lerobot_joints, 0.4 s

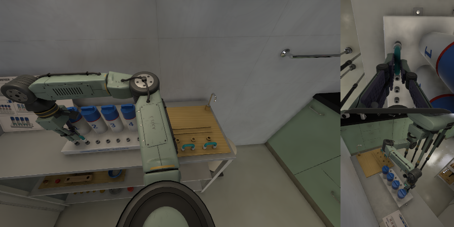R joints -2 105 -87 92 106 -93 5, 572 405 108, -1 -1 -100, 100 1 -1, 11. Torso joints 615. Base. Head -5 45. Camera 237 -7 548, 70 -6 -71, -9 -100 0
{"j1.pos": -2.0, "j2.pos": 105.4, "j3.pos": -87.1, "j4.pos": 92.3, "j5.pos": 106.1, "j6.pos": -92.9, "j7.pos": 4.5, "grip.pos": 9, "t1.pos": 615.5, "forward.pos": 0.0, "left.pos": 0.0, "turn_left.pos": 0.0, "pan.pos": -5.0, "tilt.pos": 44.9}

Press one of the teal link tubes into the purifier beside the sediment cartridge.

{"j1.pos": -1.9, "j2.pos": 103.8, "j3.pos": -88.1, "j4.pos": 93.2, "j5.pos": 104.5, "j6.pos": -91.8, "j7.pos": 4.9, "grip.pos": 0, "t1.pos": 615.5, "forward.pos": 0.0, "left.pos": -0.1, "turn_left.pos": 0.0, "pan.pos": -4.9, "tilt.pos": 44.9}
